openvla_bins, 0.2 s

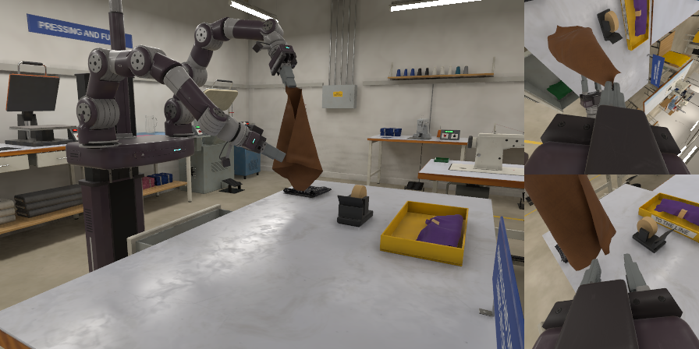R 43 -59 1105, 80 40 45, 41 17 -89, 44. L 90 -284 1152, 25 90 -36, 37 -43 -83, 2. Base. Camera 1195, 0 -98 -19

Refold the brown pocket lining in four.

128 128 128 128 128 128 120 128 128 128 128 128 128 0 128 128 128
